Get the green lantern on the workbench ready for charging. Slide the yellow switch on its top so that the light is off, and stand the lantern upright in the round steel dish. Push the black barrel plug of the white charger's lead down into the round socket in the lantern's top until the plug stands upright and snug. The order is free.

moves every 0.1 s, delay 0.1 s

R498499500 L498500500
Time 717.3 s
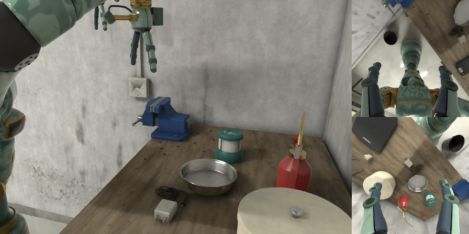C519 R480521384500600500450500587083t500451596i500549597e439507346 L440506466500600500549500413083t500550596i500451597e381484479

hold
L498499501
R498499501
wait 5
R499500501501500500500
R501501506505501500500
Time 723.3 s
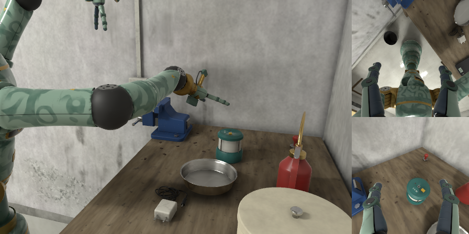C519 R525560459569553548560494420083t500450596i500549597e464540383 L440506467500600500549500413083t500550596i500451597e381484479

R508525511500507512500
R508527508499504507500
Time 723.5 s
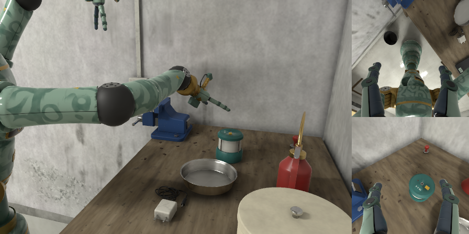C519 R527566462566560545556499417083t500450596i500549597e464542389 L440506467500600500549500413083t500550596i500451597e381484479

R506524505
R502514502
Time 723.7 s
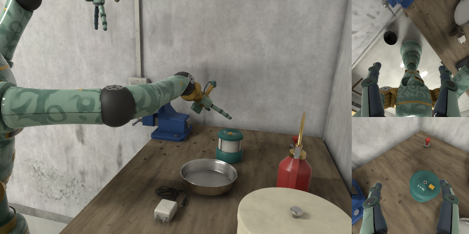C519 R528570463565562543555500417083t500450596i500549597e463543392 L440506467500600500549500413083t500550596i500451597e381484479

R500504500
hold
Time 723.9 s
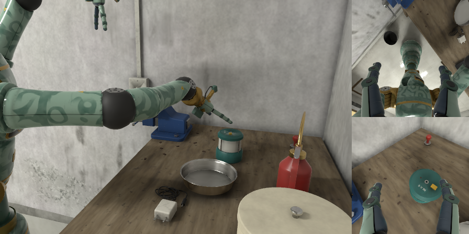C519 R529573463566562543555500417083t500450596i500549597e463545393 L440506467500600500549500413083t500550596i500451597e381484479

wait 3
R497498500
R496497500
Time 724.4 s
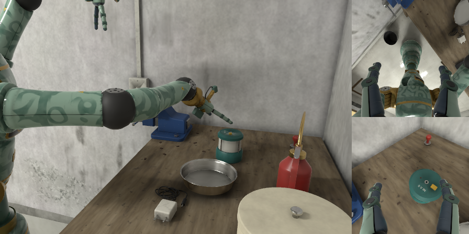C519 R529573463566562543555500417083t500450596i500549597e463545393 L440506467500600500549500413083t500550596i500451597e381484479

hold
hold
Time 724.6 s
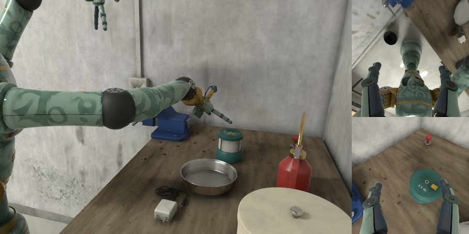C519 R529572463566562543555500417083t500450596i500549597e463545393 L440506467500600500549500413083t500550596i500451597e381484479

hold
R500508501501502500500e499501506
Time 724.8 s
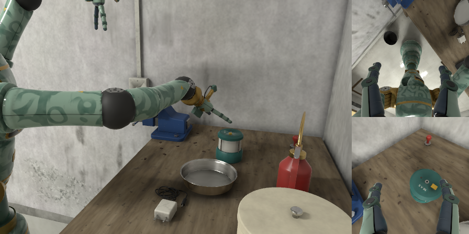C519 R529572463566562543555500417083t500450596i500549597e463545393 L440506467500600500549500413083t500550596i500451597e381484479

R502516502501503500500
R501516502
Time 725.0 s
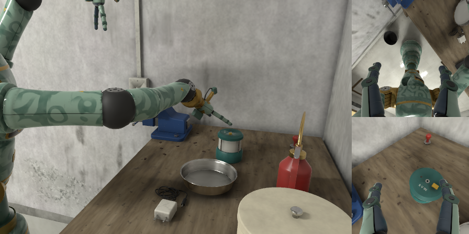C519 R529575464566561543554500416083t500450596i500549597e463545394 L440506467500600500549500413083t500550596i500451597e381484479

R499514500500501500500
R498511500
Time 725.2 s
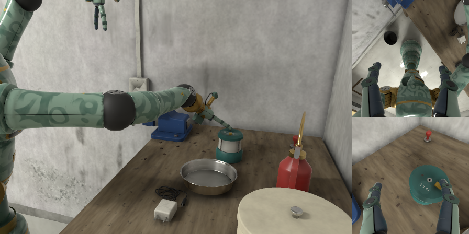C519 R530579464567562542553501415083t500450596i500549597e463548395 L440506467500600500549500413083t500550596i500451597e381484479

R498508500
R499504499
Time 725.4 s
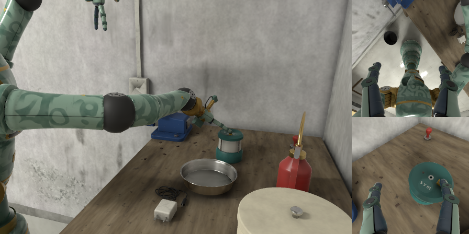C519 R530581464567561542553500415083t500450596i500550596e463548396 L440506467500600500549500413083t500550596i500451597e381484479

R500504499500501500500
R501503498
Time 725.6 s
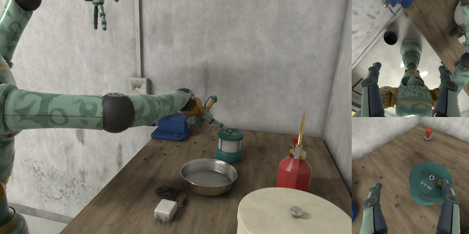C519 R530581465568561541553499415083t500450596i500551596e462549396 L439506467500600500549500413083t500550596i500451597e381484479

R503503497i500498501
R504503497
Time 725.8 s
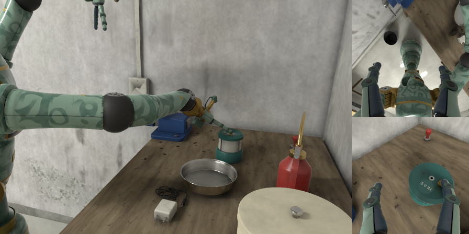C519 R531581464568561541552499415083t500450596i500551596e462549397 L440506467500600500549500413083t500550596i500451597e381484479

R503503497
R502502497i500497501
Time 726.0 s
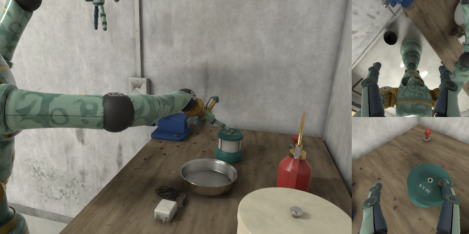C519 R532581464568561541552499415083t500450596i500551596e462549398 L440506467500600500549500413083t500550596i500451597e381484479

R502502498
R502499498
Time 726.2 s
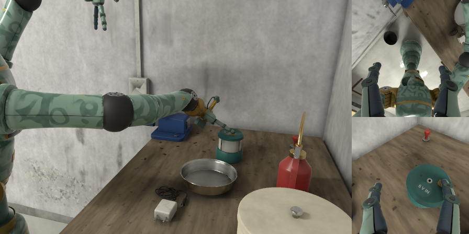C519 R532581464568561541552499415083t500450596i500550596e462549398 L440506467500600500549500413083t500550596i500451597e381484479

R500495497i500497502
R501492493
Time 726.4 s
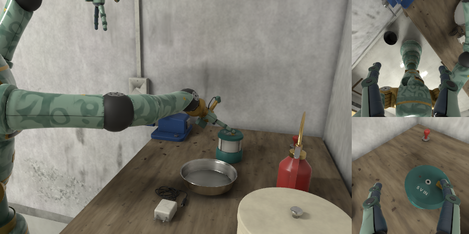C519 R533580463568561541552499415083t500450596i500549597e462549398 L440506467500600500549500413083t500550596i500451597e381484479

R503491488i500499501
R504495485i500500499
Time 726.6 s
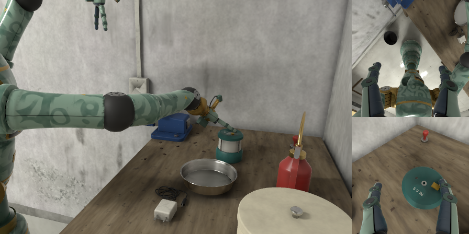C519 R534579461568561541552500415083t500450596i500548598e463548396 L440506467500600500549500413083t500550596i500451597e381484479

R505499484i500501499
R503500490
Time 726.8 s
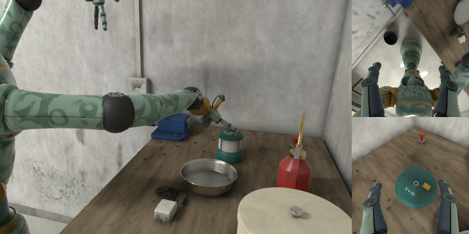C519 R536579458567561541552500415083t500450596i500548597e463548394 L440506467500600500549500413083t500550596i500451597e381484479

hold
R497499499
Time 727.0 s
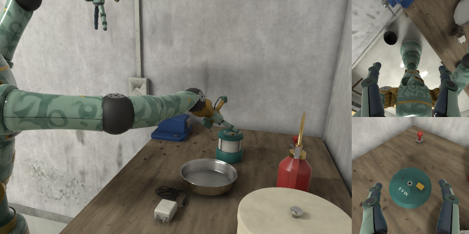C519 R536579457567561541552500415083t500450596i500549597e463548394 L440506467500600500549500413083t500550596i500451597e381484479

hold
hold
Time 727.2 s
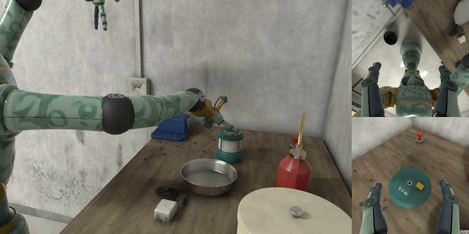C519 R536579457567561541552500415083t500450596i500549597e463548393 L440506467500600500549500413083t500550596i500451597e381484479

R499505501
R501510502
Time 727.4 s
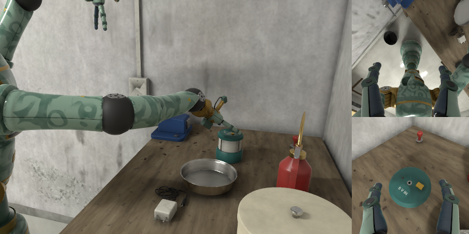C519 R536580457567561541552500415083t500450596i500549597e463549394 L440506467500600500549500413083t500550596i500451597e381484479

R501511502
R500509501
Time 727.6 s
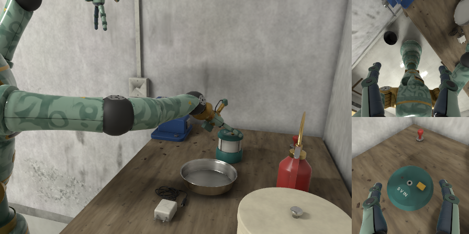C519 R537583458567561541552500415083t500450596i500549597e462550396 L440506467500600500549500413083t500550596i500451597e381484479

R499507501
R499507500
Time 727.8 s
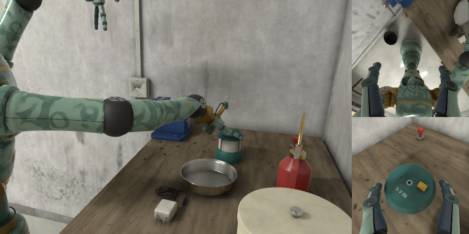C519 R537584458567561541552500415083t500450596i500549597e462551397 L440506467500600500549500413083t500550596i500451597e381484479

hold
R498501500
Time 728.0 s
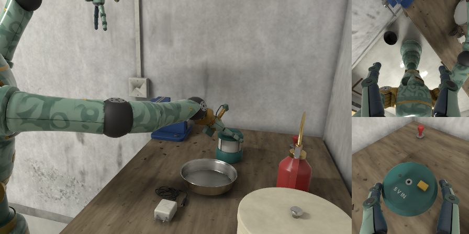C519 R538586458567561541552500415083t500450596i500549597e462552397 L440506467500600500549500413083t500550596i500451597e381484479

hold
Rt500505500i500495500
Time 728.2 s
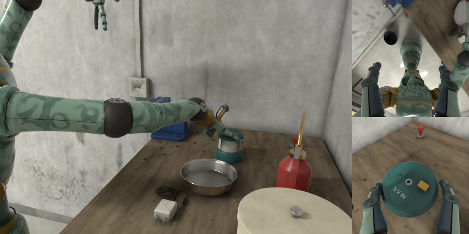C519 R538586458567561541552500415083t500451596i500549597e462552398 L440506467500600500549500413083t500550596i500451597e381484479

hold
Rt500505500
R497498499t500501500i500496499
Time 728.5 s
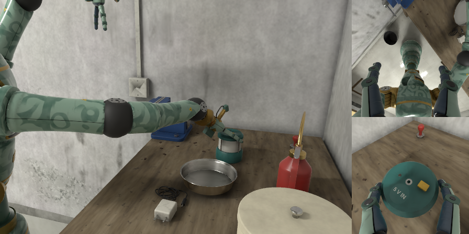C519 R538586458567561541552500415079t500454596i500544597e462552398 L440506467500600500549500413083t500550596i500451597e381484479

Rt500498500i500496498
Rt500499500i500497499
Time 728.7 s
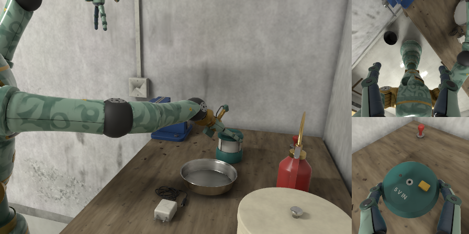C519 R538586458567561541552500415078t500455596i500544597e462552398 L440506467500600500549500413083t500550596i500451597e381484479

Rt500508502i500492503
Rt500516502i500484503
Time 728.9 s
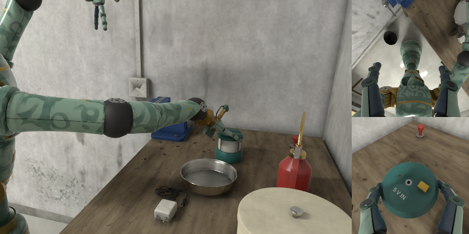C519 R538586458567561541552500415078t500453596i500542595e462552398 L440506467500600500549500413083t500550596i500451597e381484479

Rt500519502i500477502
Rt500516502i500475501
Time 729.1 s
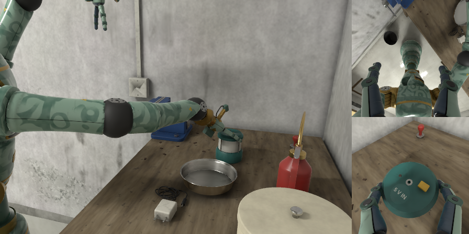C519 R538586458567561541552500415075t500457597i500542597e462552398 L440506467500600500549500413083t500550596i500451597e381484479

Rt500516501i500473500
hold
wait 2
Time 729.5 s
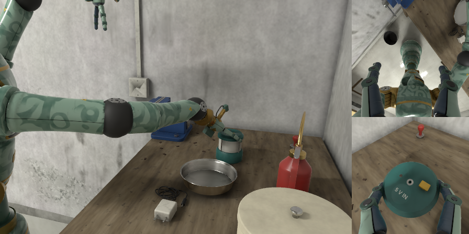C519 R538586458568561541552500415074t500458597i500542597e462552398 L440506467500600500549500413083t500550596i500451597e381484479

hold
hold
R497499499
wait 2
R494489495500498500500
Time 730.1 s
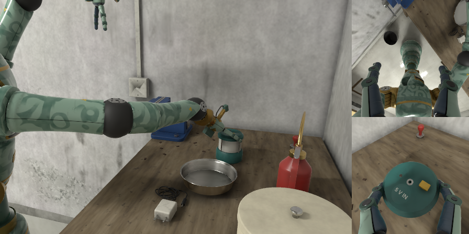C519 R538586458567561541552500415074t500458597i500542597e462552397 L440506467500600500549500413083t500550596i500451597e381484479

R492478489500497500500e504488479
R490470484500496500500e504484473
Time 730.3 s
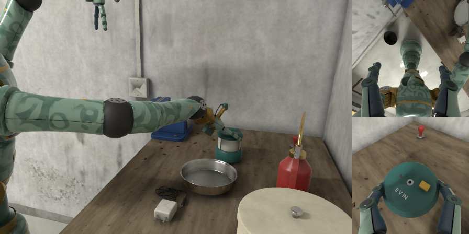C519 R537582456566561543554500416074t500458597i500542597e463549392 L440506467500600500549500413083t500550596i500451597e381484479

R487468480500495500500e502485468
R483476472500493500500e500491460
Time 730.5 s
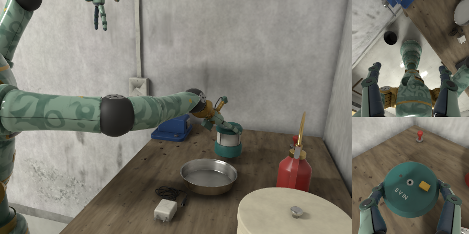C519 R534575452565561545557500418074t500458597i500542597e464546385 L440506467500600500549500413083t500550596i500451597e381484479

R480486464500492500500e496495453
R478494460500492500500
